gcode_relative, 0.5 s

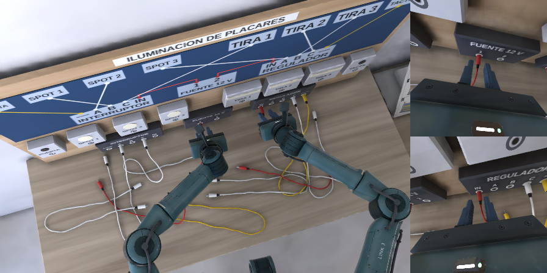R 670 -251 88, 70 4 -71, 6 -100 0, 25. L 669 -31 87, 69 -2 -73, -3 -100 0, 24. Base. Camera 334 63 1269, 26 -8 -96, -27 -96 0

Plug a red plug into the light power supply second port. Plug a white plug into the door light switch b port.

T1 G91 G1 X-47.9 Y29.7 Z10.2 A-0.1 B-0.3 C16.3 S44.4
T2 G91 G1 X-38.6 Y73.5 Z12.5 A0.0 B-0.4 C-15.1 S45.7
